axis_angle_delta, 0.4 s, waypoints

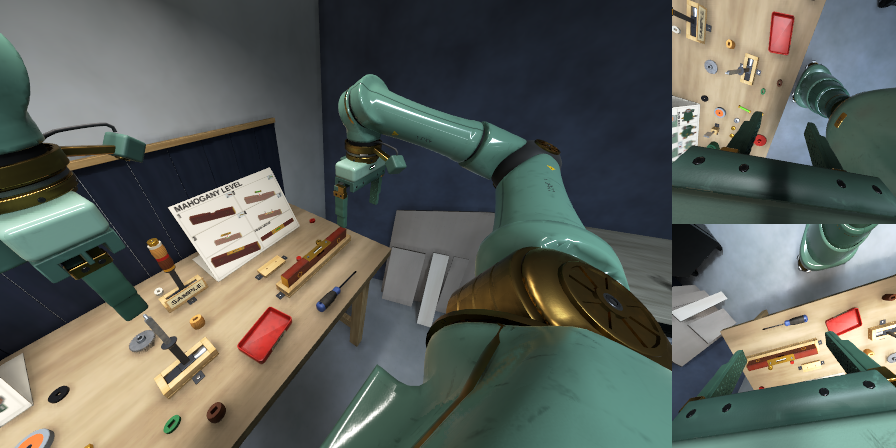R 342 -418 379, 0 -1 -100, -2 100 -1, 110. L 377 -17 447, 0 0 -100, -98 -20 0, 60. Base. Head -48 36. Camera 94 -65 653, 54 -60 -59, -74 -67 0

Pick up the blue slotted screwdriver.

right position: 0.0 0.0 0.0
left position: -3.4 1.7 -4.7; rotation: 0.00 0.00 -1.00 52.2
